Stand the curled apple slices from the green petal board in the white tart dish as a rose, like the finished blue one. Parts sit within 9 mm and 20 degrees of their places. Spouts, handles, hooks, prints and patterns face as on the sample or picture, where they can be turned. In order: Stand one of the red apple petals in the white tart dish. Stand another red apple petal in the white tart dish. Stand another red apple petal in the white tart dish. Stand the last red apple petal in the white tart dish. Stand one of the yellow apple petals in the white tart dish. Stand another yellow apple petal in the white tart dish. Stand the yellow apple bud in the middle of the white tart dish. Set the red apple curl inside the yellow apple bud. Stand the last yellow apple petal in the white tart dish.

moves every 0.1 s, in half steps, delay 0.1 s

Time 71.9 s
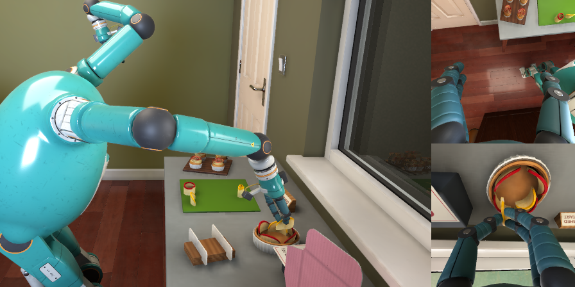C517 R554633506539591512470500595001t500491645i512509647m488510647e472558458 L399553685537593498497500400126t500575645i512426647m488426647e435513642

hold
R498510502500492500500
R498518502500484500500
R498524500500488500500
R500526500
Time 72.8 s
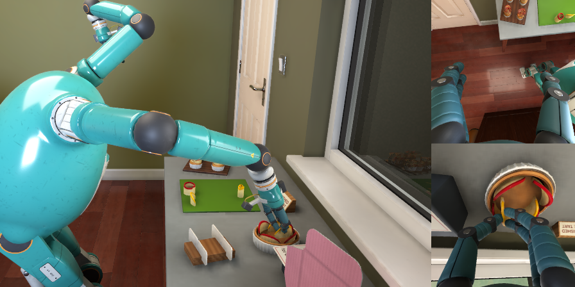C517 R554640506538591515463500593001t500491645i512509647m488510647e473561458 L399553685537593498497500400126t500575645i512426647m488426647e435513642

R503514497
R500510498
hold
hold
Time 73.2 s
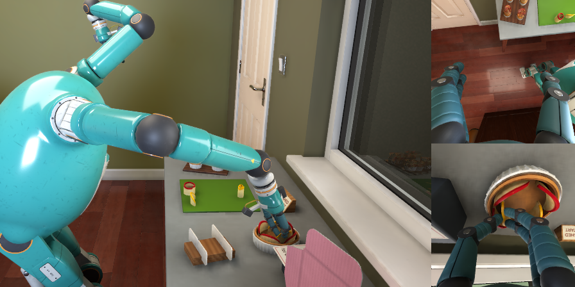C517 R554644505538591515463500593001t500491645i512509647m488510647e474562458 L399553685537593498497500400126t500575645i512426647m488426647e435513642

hold
hold
R500502500t500499500i500499500m500499500
Rt500498500i500502500m500502500
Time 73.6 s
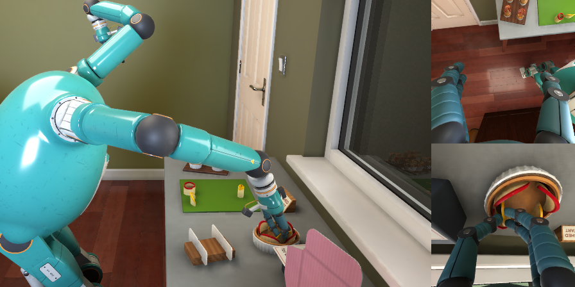C517 R554644506538591515463500593001t500491645i512509647m488510647e474562458 L399553685537593498497500400126t500575645i512426647m488426647e435513642

R500498500t500497500i500503500m500503500
R500492500t500497500i500505500m500505500
R500484502t500497500
R500476502t500497500i500502500m500501500
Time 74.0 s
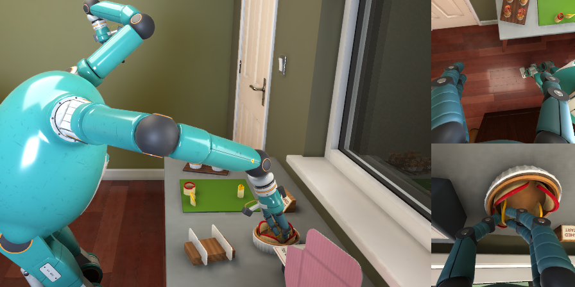C517 R554643506538591515463500593008t500488646i512512647m488513647e474562458 L399553685537593498497500400126t500575645i512426647m488426647e435513642

R500470500
R500480500
hold
hold
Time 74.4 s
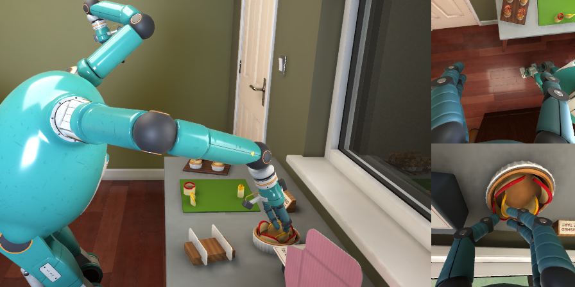C517 R554638506538591515463500593011t500486646i512514647m488514647e473560458 L399553685537593498497500400126t500575645i512426647m488426647e435513642

hold
R494494509t500492500i500507500m500508500
R485488521500502500500
R474484543500504500500
R463488564500504500500m500503500
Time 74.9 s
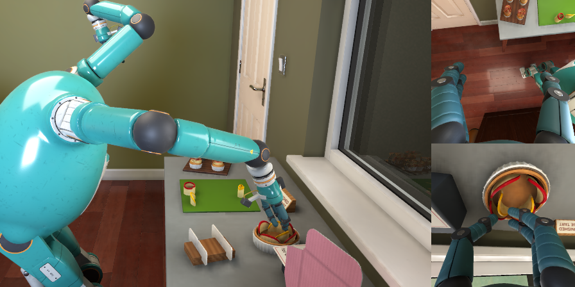C517 R552637508538591515463500593020t500480646i512518647m488518647e473560457 L399553685537593499497500400126t500575645i512426647m488426647e435513642

R452496579500506500500e513498515
R446502588500506500500i500501500e522502521
R444504594500506500500e530504529
R444506594502508500500e532512532
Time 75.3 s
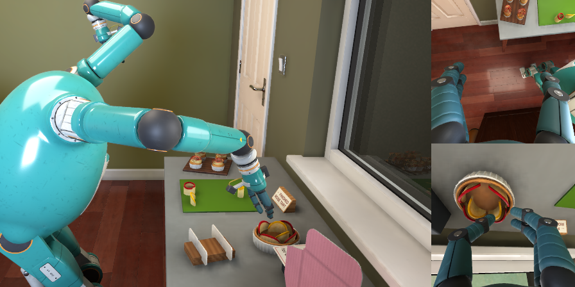C517 R542636524539591513467500594026t500478646i512521647m488521647e476559460 L399553685537593499497500400126t500575645i512426647m488426647e435513642

R442504594502508500500e538516543
R443504592500506500500
R444504594500506498500
R443510592500506500500
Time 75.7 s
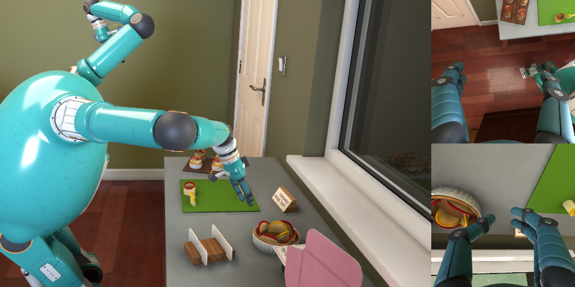C517 R530636545540591511472500596026t500478646i512521647m488521647e484562470 L399553685537593499497500400126t500575645i512426647m488426647e434513642

R451504583502506500500
R458504569502506500500
R468502550
R481500531500502500500e513500532
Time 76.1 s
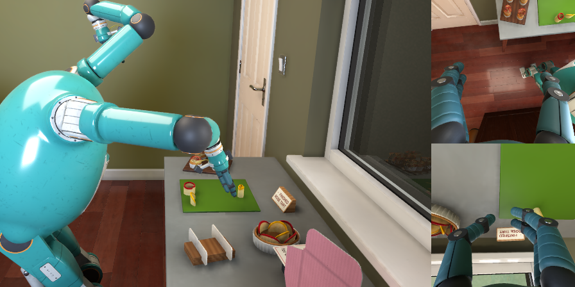C517 R519638563540591510477500597026t500478646i512521647m488521647e492568484 L399553685537593499497500400126t500575645i512426647m488426647e435513642

R493500515
hold
hold
R500500498
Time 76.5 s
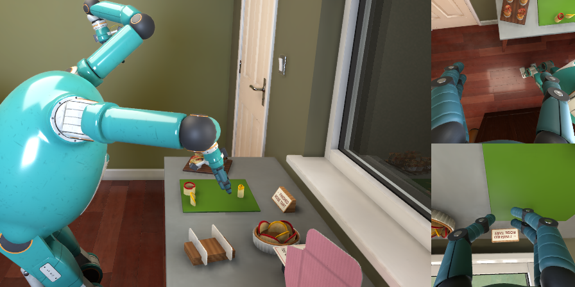C517 R516638567541591509478500597026t500478646i512521647m488521647e494568488 L399553685537593499497500400126t500575645i512426647m488426647e435513642

hold
hold
R506500510500502500500
R515500524500506500500
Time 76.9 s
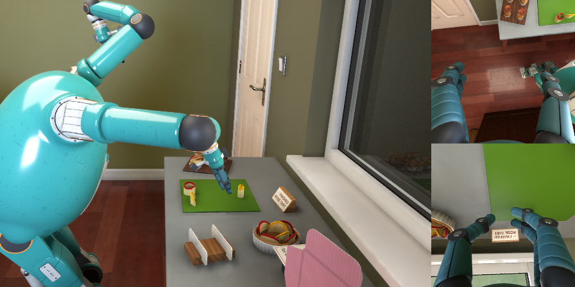C517 R516638567541591509478500598026t500478646i512521647m488521647e494568488 L399553685537593498497500400126t500575645i512426647m488426647e435513642

R527500545500512500500
R539500562500518500500
R544500569500520500500
R542498569500518498500
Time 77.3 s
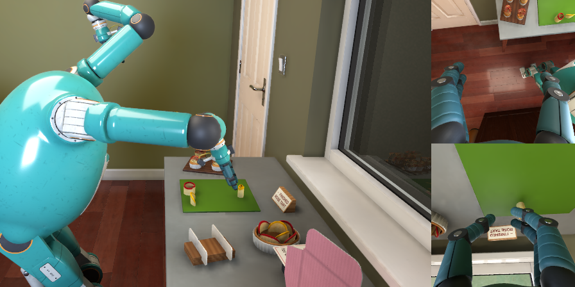C517 R523638578541591505488500599026t500478646i512521647m488521647e497570499 L399553685537593499497500400126t500575645i512426647m488426647e435513642

R530498550500512498500
R518500531500508498500
R510500512
hold
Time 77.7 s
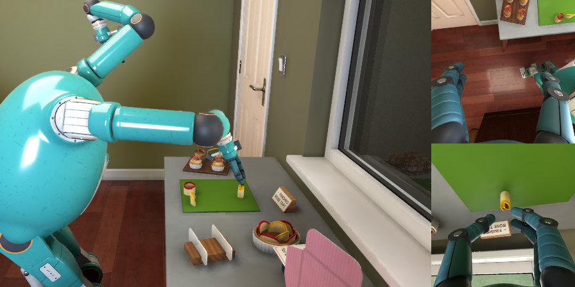C517 R529638587542591501497500600026t500478646i512521647m488521647e499572512 L399553685537593499497500400126t500575645i512426647m488426647e435513642

hold
hold
R500510502500492502500
R498520502500484502500
R498524502500488500500
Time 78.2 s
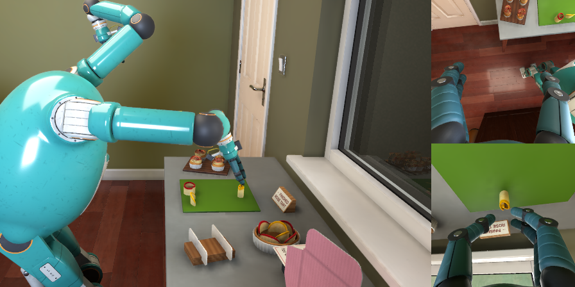C517 R529638587542591502495500600026t500478646i512521647m488521647e499573513 L399553685537593498497500400126t500575645i512426647m488426647e435513642

R500526500
R500526500
R500524500
R500516500e501502504
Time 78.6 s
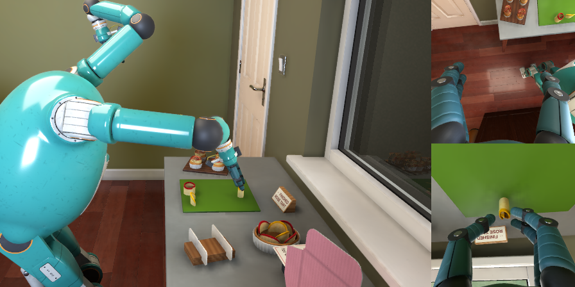C517 R529644588542591504489500599026t500478646i512521647m488521647e499576512 L399553685537593498497500400126t500575645i512426647m488426647e435513642

R500512500
hold
hold
hold
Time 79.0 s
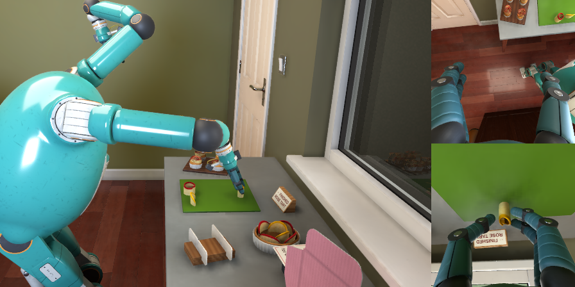C517 R529647588542591504489500599026t500478646i512521647m488521647e499577512 L399553685537593499497500400126t500575645i512426647m488426647e435513642

Rt500506500i500494500m500495500
hold
Rm500495500
Rt500506500i500494500m500495500
Rt500505500i500494500m500495500
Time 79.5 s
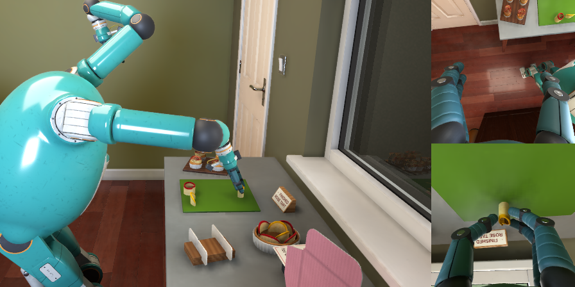C517 R529647588542591504489500599016t500483646i512516647m488517647e499576512 L399553685537593498497500400126t500575645i512426647m488426647e435513642

Rt500501500i500497500m500495500
Rt500503499i500498499m500498499
Rt500503498
hold
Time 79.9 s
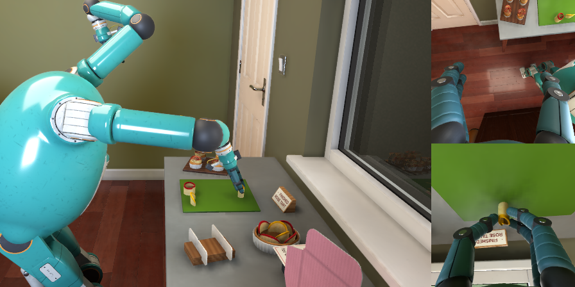C517 R529647588542591504489500599013t500484646i512514647m488514647e499576512 L399553685537593498497500400126t500575645i512426647m488426647e435513642

Rm500499499
hold
hold
R500492498
